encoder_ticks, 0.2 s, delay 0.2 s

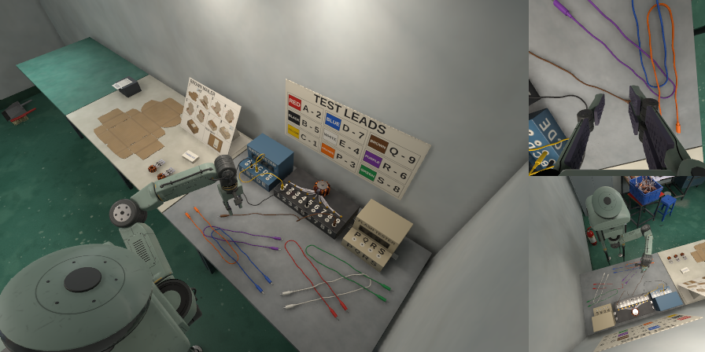R joints -83 112 74 106 -116 -98 -100, 626 181 133, 0 -1 -100, -95 32 0, 36. Torso joints 600. Base. Camera 262 -396 1122, 44 46 -77, 69 -73 -4
1102,3326,2890,3260,723,937,915,36,600,0,0,2048

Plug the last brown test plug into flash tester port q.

1040,3320,2916,3247,741,951,530,36,600,0,0,2048
